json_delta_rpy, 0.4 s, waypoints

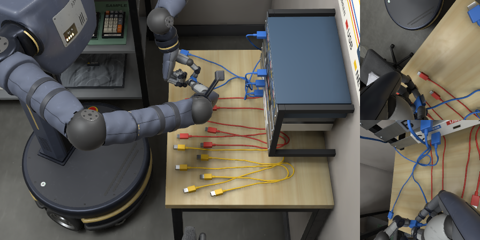R 473 60 102, -77 55 -32, 58 41 -70, 1, tips 15 35 125, 16 58 127, 7 44 74, -10 40 66, -21 39 60. L 468 71 96, 85 3 -52, 48 37 80, 8, tips 18 -31 106, 18 -62 108, 6 -45 63, -10 -43 56, -22 -41 51. Camera 886 -827 1394, -26 49 -84, 90 43 -3

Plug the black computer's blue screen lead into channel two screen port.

{"right": {"position": {"x": -1.5, "y": 0.8, "z": 1.1}, "rotation": {"roll": 0.7, "pitch": 0.4, "yaw": -0.1}, "grip": 0.00, "thumb": {"thumb_x": 4.9, "thumb_y": 35.8, "thumb_z": -18.0}, "index": {"index_x": 7.8, "index_y": -38.6, "index_z": -20.6}, "middle": {"middle_x": 0.0, "middle_y": 0.0, "middle_z": -3.0}, "ring": {"ring_x": 0.0, "ring_y": 0.0, "ring_z": -3.0}, "little": {"little_x": 1.0, "little_y": 0.0, "little_z": -3.1}}, "left": {"position": {"x": 0.8, "y": -0.3, "z": 0.2}, "rotation": {"roll": 0.0, "pitch": -0.1, "yaw": 0.0}, "grip": 0.00, "thumb": {"thumb_x": 0.0, "thumb_y": -13.0, "thumb_z": -6.0}, "index": {"index_x": 3.1, "index_y": 14.0, "index_z": -7.0}, "middle": {"middle_x": 0.0, "middle_y": 0.8, "middle_z": 0.6}, "ring": {"ring_x": -0.4, "ring_y": -0.5, "ring_z": 0.0}, "little": {"little_x": 0.4, "little_y": 0.0, "little_z": 0.0}}}
